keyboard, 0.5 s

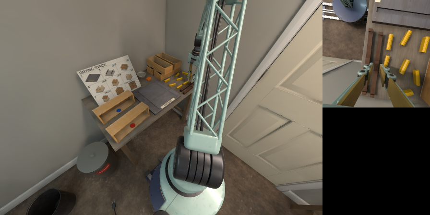R 291 618 891, 0 100 -1, -69 0 72, 27. Base. Camera 690, 0 76 65, 100 0 0

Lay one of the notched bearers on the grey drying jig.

> f33
